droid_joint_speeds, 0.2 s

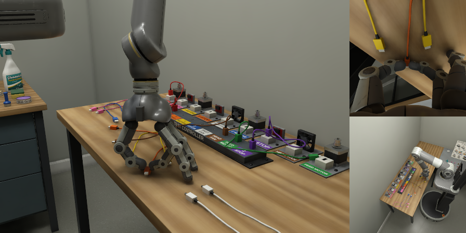R joints -5 62 -21 138 -33 -19 80, 297 -137 14, -10 -14 -99, 70 -72 3, 5, tips 0 -16 159, 30 103 172, 0 12 161, -30 96 175. Torso joints 968. Base. Camera -84 -749 378, 57 76 -31, 80 -60 -1

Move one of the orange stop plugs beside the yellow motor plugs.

[0.00, 0.00, 0.00, 0.00, 0.00, 0.00, 0.00, 1.00, 0.000, -0.047, 0.028, 0.000, 0.013, -0.008, 0.000, 0.063, 0.042, 0.000, 0.000, 0.000, 0.000, 0.000, 0.000, 0.00]
